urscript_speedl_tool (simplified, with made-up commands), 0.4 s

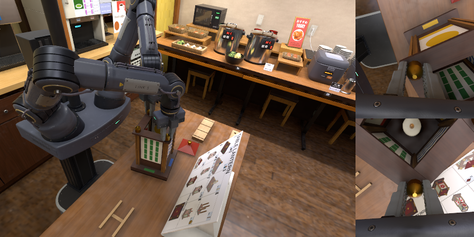R 16 519 554, 0 100 1, 86 0 50, 23. L -70 521 708, 0 100 0, 71 0 -71, 23. Base. Camera 772, 7 61 79, 99 -11 0

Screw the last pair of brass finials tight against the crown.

right: speedl(in_tool([0.001, 0.002, -0.002, 0.00, -0.01, 2.09]), a=5)
right: rq_move(213)
left: speedl(in_tool([-0.001, 0.000, 0.000, 0.00, 0.00, 2.08]), a=5)
left: rq_move(213)
set_base([0.000, 0.000, 0.000])
